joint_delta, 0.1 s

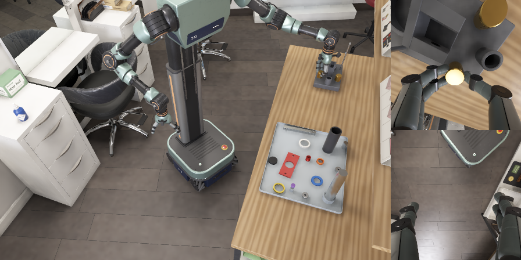R joints -49 31 119 22 -68 -34, 159 -338 816, 0 0 -100, 64 77 0, 126, tips 0 -75 146, 12 74 147, -12 74 147. L joints 20 43 59 -140 87 -55, 467 584 913, 0 0 -100, 82 -57 0, 21, tips 0 20 144, 12 -19 146, -12 -19 146. Torso joints 850. Base. Camera 1176 -820 2129, -53 36 -77, 61 79 -6

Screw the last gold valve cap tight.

Rt500500500i500500500m500500500 L496503503507496484485t500478489i500519492m500518492 B500500500
